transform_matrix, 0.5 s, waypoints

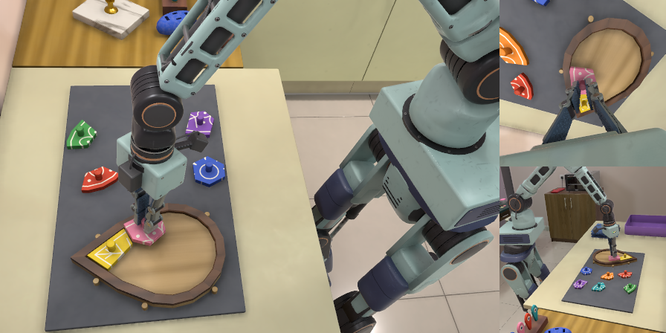R 555 -48 73, 11 6 -99, -46 89 0, 13. Base. Camera 622 389 827, -30 -52 -80, -93 35 12
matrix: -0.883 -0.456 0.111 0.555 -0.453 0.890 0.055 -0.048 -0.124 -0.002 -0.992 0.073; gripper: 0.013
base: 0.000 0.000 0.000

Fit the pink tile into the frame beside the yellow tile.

matrix: -0.883 -0.456 0.114 0.555 -0.453 0.890 0.056 -0.049 -0.127 -0.002 -0.992 0.059; gripper: 0.000
